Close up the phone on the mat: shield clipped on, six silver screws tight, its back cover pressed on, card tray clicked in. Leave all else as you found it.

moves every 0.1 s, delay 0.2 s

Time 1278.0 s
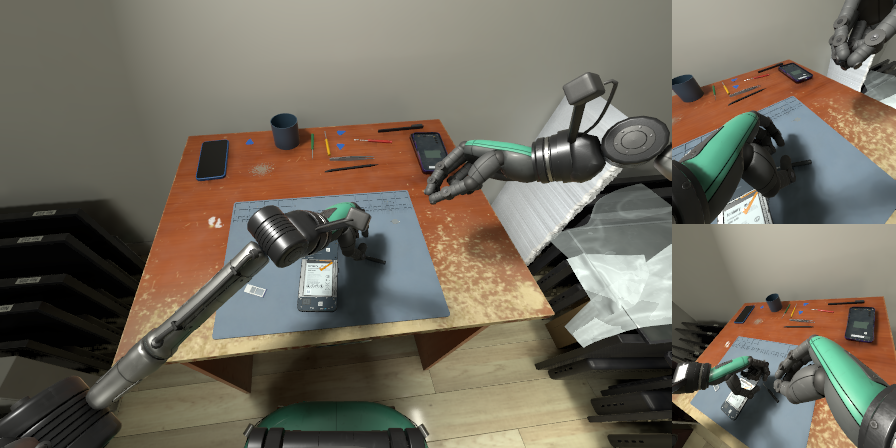C552 R540576325427563473479517596000t515537624i520550623m504549622r491533567l481534562e626541243 L516608320548588493481502402007t518468606i518437608m507457574r490460566l479461559e424592251 E500544

L504506498502506514500
L503511499501504509500
L502514499500502505500
L500513499
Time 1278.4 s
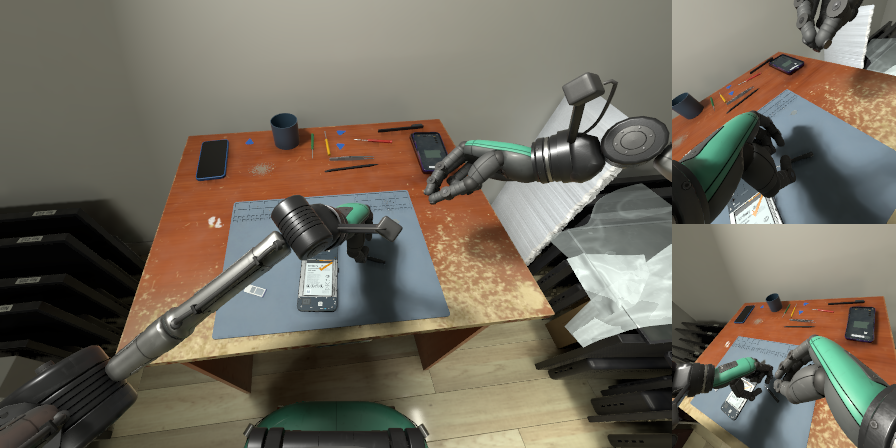C552 R540576325427563473479517596000t515537624i520550623m504549622r491533567l481534562e626541243 L517610320528596493472501404007t518468606i518437608m507457574r490460566l479461559e427590257 E500544

L500510500
hold
hold
hold
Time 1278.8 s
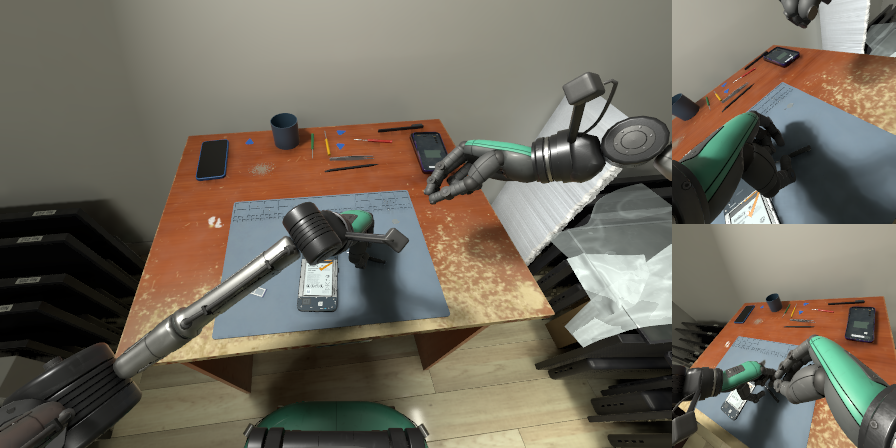C552 R540576324427563473479517596000t515537624i520550623m504549622r491533567l481534562e626541243 L518615319525597492471500404007t518468606i518437608m507457574r490460566l479461559e427591257 E500544

L499502500
L499504500500501500500
L499507500500502500500
L499508500500502500500
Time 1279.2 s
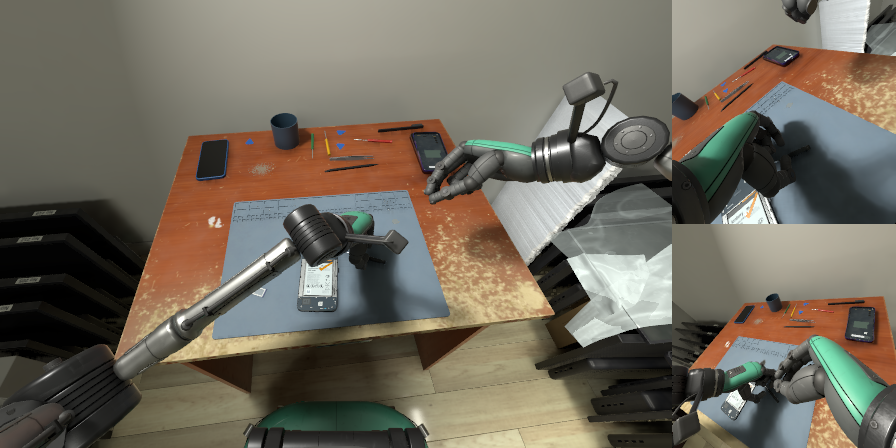C552 R540576324427563473479517596000t515537624i520550623m504549622r491533567l481534562e626541243 L517616319525596492471500404007t518468606i518437608m507457574r490460566l479461559e427591256 E500544

L499508500500502500500
L500506500
L500503500
hold
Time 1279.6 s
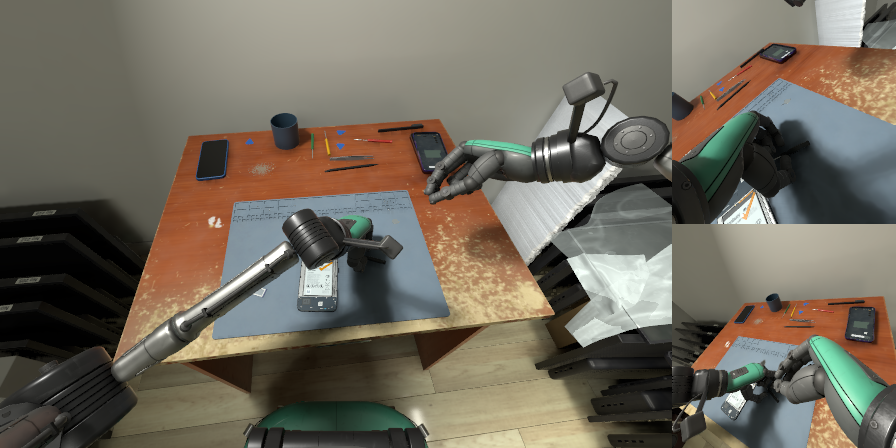C552 R540576324427563473479517596000t515537624i520550623m504549622r491533567l481534562e626541243 L517619319525596492469500405007t518468606i518437608m507457574r490460566l479461559e426591256 E500544

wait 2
L500500500
L500501500
hold
L500501500
hold
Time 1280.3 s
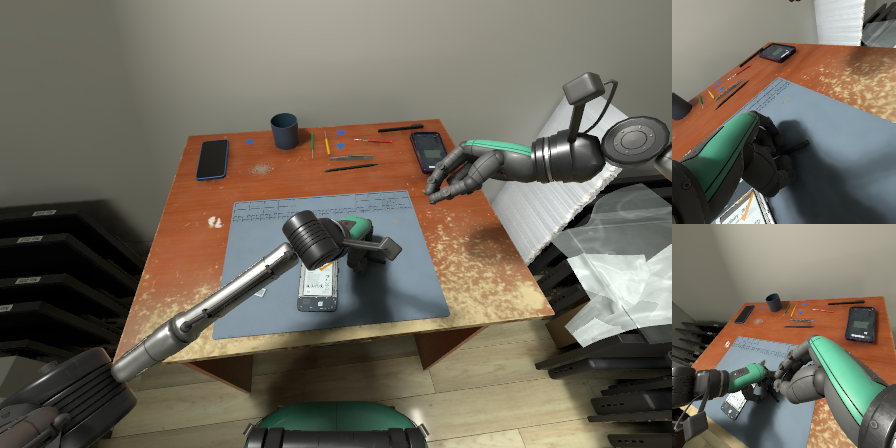C552 R540576324427563473479517596000t515537624i520550623m504549622r491533567l481534562e626541243 L517620320525596492469500405007t518468606i518437608m507457574r490460566l479461559e426591256 E500544

hold
hold
hold
L500500500
hold
L500501500
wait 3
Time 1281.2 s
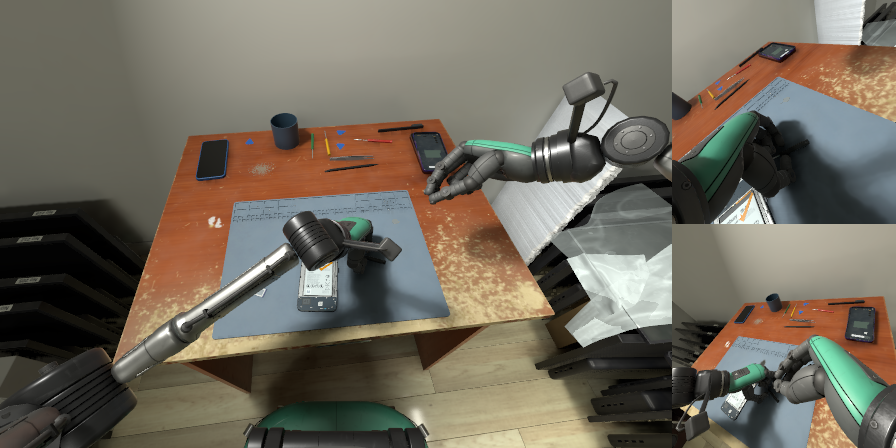C552 R540576324427563473479517596000t515537624i520550623m504549622r491533567l481534562e626541243 L517621320525596492469500405006t518468606i518437608m507457574r490460566l479461559e426591256 E500544

hold
hold
L500501499t500500501
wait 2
L500501500t500496500i500505500
hold
Li500505500
Li501505500
Lt500498500i501505500
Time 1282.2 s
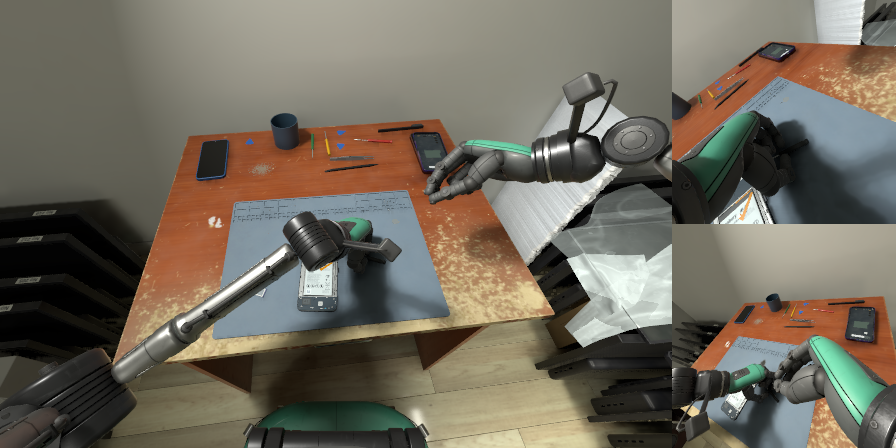C552 R540576325427563473479517596000t515537624i520550623m504549622r491533567l481534562e626541243 L517621320525596492468500405002t518465606i518441608m507457574r490460566l479461559e426591256 E500544

Lt500498500i501505500
Lt500497500i500502500
Lt500500499i500501499
Lt500498498i500503497m500500497r500500498l500499498
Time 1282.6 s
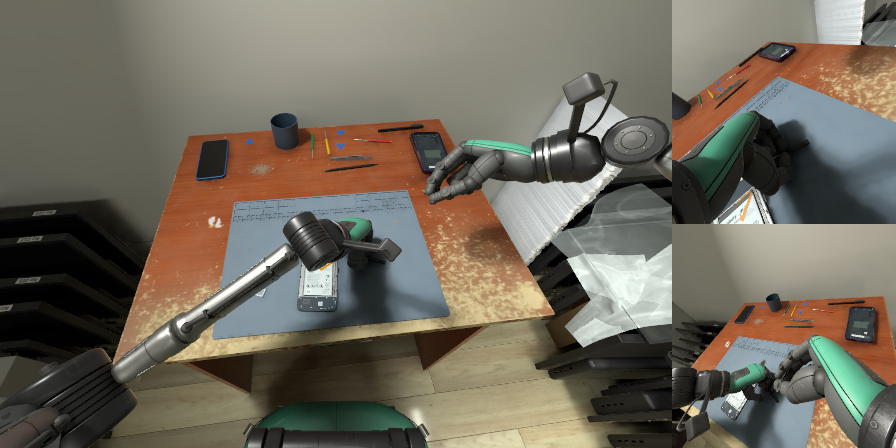C552 R540576324427563473479517596000t515537624i520550623m504549622r491533567l481534562e626541243 L517620320525596492469500405000t518464606i519446608m507457574r490460566l479461559e426591256 E500544

Lr500500497l501500497
Lt501497499i501504499m500500497l501500497
Lt500497499m500500497r500500497l501500498
Lm500500497r500500497l500500498
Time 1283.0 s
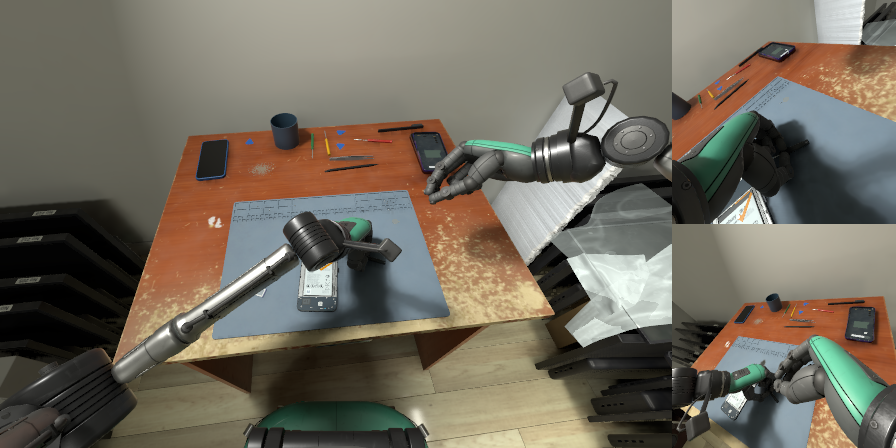C552 R540576324427563473479517596000t515537624i520550623m504549622r491533567l481534562e626541243 L517621320525596492469500405000t518464605i519446607m507456571r490460563l479461557e426591255 E500544

Lm500500497l500499498
Lt500496498i500504498m500500497r500499497l500499498
Lm500500497l500499498
L500499500m500500497r499499497l500499498
